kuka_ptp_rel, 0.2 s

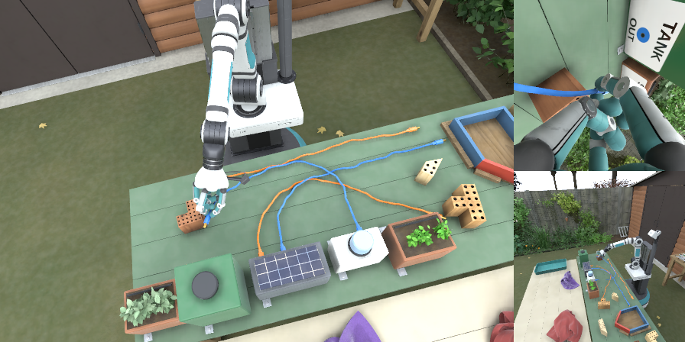R joints 17 -6 116 -13 28 54, 593 -185 111, 61 -29 -74, 29 -79 55, 29, tips 0 30 95, 8 -6 147, 16 22 108, -8 6 147, 16 4 113. Torso joints 428. Base. Camera 986 -10 1028, -48 -1 -88, 16 98 -10

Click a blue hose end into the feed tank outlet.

PTP_REL {A1 3.24, A2 4.27, A3 -4.22, A4 16.88, A5 -0.56, A6 -23.40}
GRIP(13.7)
